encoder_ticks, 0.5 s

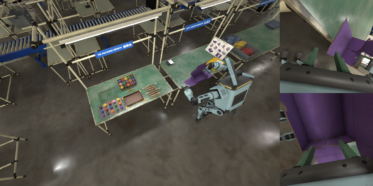R joints 92 27 -65 93 71 -100 -32, 528 -121 887, 0 7 -100, 100 2 0, 75. L joints 55 80 -55 110 112 -36 32, 449 329 828, 35 -62 -70, 32 -63 71, 50. Torso joints 416. Base. Camera -235 1539 2548, 48 -20 -85, -43 -90 -4
3092,2354,1304,3101,2856,911,1683,75,2676,2961,1427,3301,3317,1640,2414,50,416,0,0,2048

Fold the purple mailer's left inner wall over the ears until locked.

3083,2356,1297,3100,2848,919,1679,75,2619,2878,1412,3191,3337,1669,2317,50,415,0,0,2048
